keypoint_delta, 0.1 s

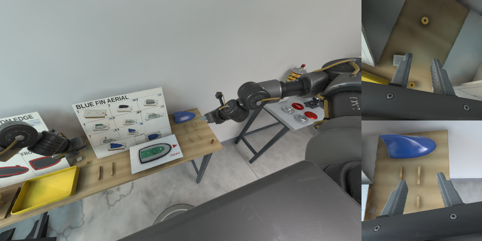R 141 483 458, -35 74 57, 86 0 52, 50. L -514 573 300, -17 92 35, 83 -6 55, 33. Base. Camera 628, 0 75 66, 100 0 0

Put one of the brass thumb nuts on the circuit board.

R500500500 L505488503495511478508511450 B500500500
